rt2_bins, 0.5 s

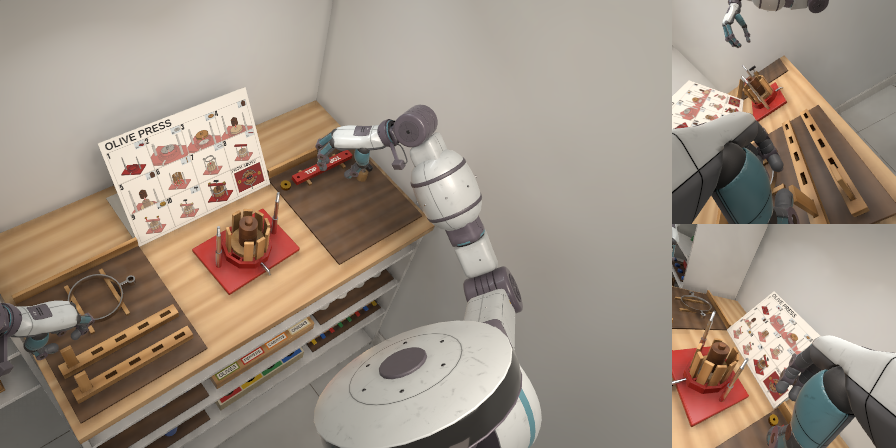R 654 -453 261, 14 10 -98, 80 57 17, 45, tips 22 25 153, 34 90 155, 9 91 154. L 631 286 140, 0 -1 -100, -8 100 -1, 14, tips 24 -34 133, 26 -82 135, 9 -54 93. Base. Camera -51 316 1430, 39 -45 -80, -60 -79 15

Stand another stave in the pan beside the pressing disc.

0 128 128 128 128 128 128 158 128 128 128 128 128 128 128 128 128 128 130 118 127 129 128 224 128 128 128 128 128 128 128 128 128 128 128 128
